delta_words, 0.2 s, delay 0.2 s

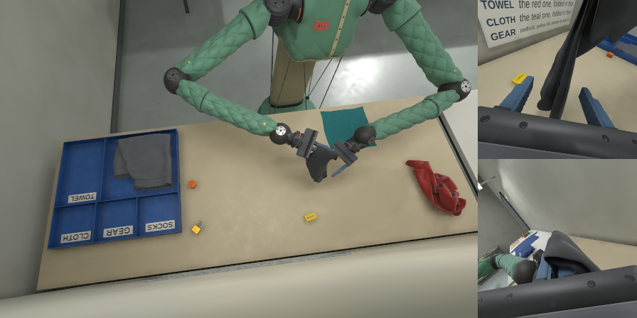R 335 896 387, 92 1 -39, -37 34 -86, 5. L 367 1056 382, -74 37 -56, -60 0 80, 75. Base. Camera 1237, -2 93 37, 100 2 0

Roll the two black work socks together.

R right 0 tipaway 0 close 5 L left 29 down 15 near 22 tipaway 0 B500500500
